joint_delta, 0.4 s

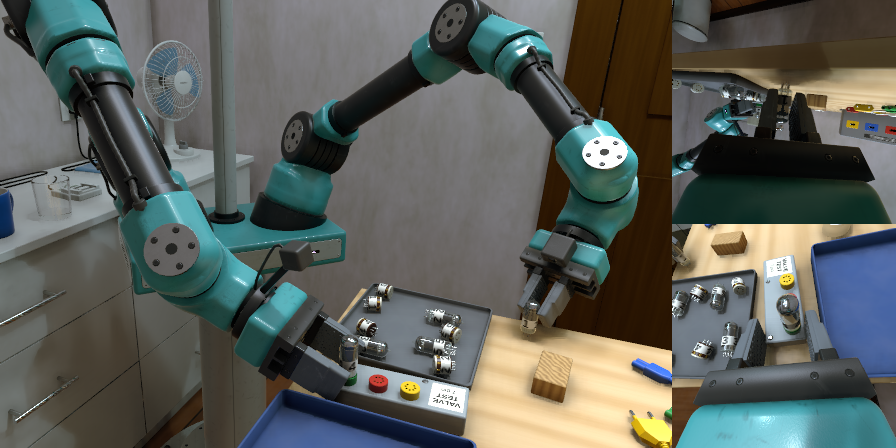R joints 1 48 89 96 29 -139, 745 -88 923, 64 65 -41, 72 -70 0, 49. L joints 4 48 74 32 53 -99, 738 210 925, 18 -69 -70, 97 26 -1, 18. Camera 1161 -317 1253, -84 43 -34, 45 89 4

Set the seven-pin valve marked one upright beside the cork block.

R500500500500500500490 L501501502501497497520
